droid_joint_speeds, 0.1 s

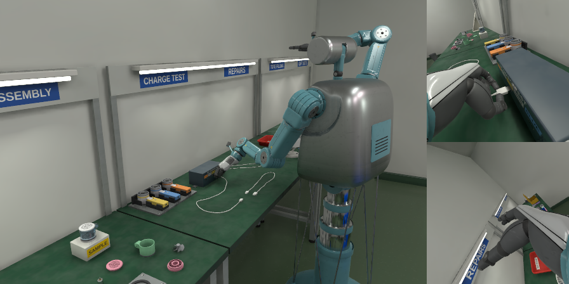R joints 8 146 32 132 -124 77 20, 465 -280 682, 99 15 4, 15 -99 0, 96, tips 15 -12 123, 21 106 124, 4 106 125. L joints 32 -1 -23 67 -38 -98 136, 539 261 27, 45 18 -87, 32 -95 -3, 5, tips 17 -33 106, 18 -59 108, 6 -45 63. Torso joints 361. Base. Camera -648 1305 656, 73 -63 -26, -66 -75 -2

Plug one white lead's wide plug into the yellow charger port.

[0.00, 0.00, 0.00, 0.00, 0.00, 0.00, 0.00, 0.00, 0.000, 0.000, 0.000, 0.000, 0.000, 0.000, 0.000, 0.000, 0.000, 0.00, 0.00, 0.00, 0.00, 0.00, 0.00, 0.00, 1.00, 0.000, 0.000, 0.000, 0.000, 0.000, 0.000, 0.000, 0.000, 0.000, 0.000, 0.000, 0.000, 0.00]
